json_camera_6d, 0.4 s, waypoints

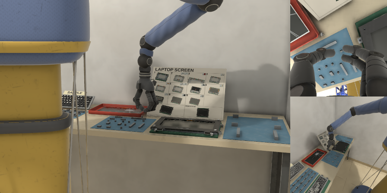R -2 76 1806, -1 98 18, 70 13 -71, 17, tips 0 -21 159, 15 20 161, -15 19 160. Base. Camera 442, 0 -98 -18
{"arm": {"position": [-0.002, 0.076, 1.806], "rotation": [0.719, -0.122, 0.684, 0.695, 0.134, -0.706], "gripper": 0.017, "thumb": [0.000, -0.021, 0.159], "index": [0.015, 0.020, 0.161], "middle": [-0.015, 0.019, 0.160]}, "base": [0.000, 0.000, 0.000]}

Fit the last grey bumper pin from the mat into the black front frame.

{"arm": {"position": [-0.009, 0.074, 1.838], "rotation": [0.338, -0.170, 0.926, 0.941, 0.067, -0.331], "gripper": 0.018, "thumb": [0.000, -0.021, 0.159], "index": [0.015, 0.020, 0.160], "middle": [-0.015, 0.019, 0.160]}, "base": [0.000, 0.000, 0.000]}
